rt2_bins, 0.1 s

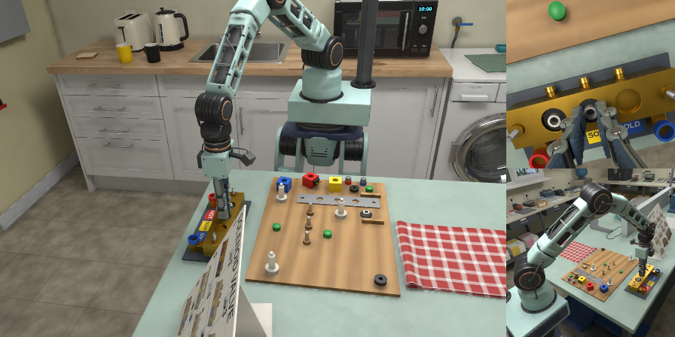R 573 -182 70, 1 0 -100, 100 8 1, 16. Base. Camera 1386 148 709, -82 -25 -51, -26 96 -5

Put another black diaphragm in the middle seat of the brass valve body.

0 128 128 127 128 128 128 255 128 128 128
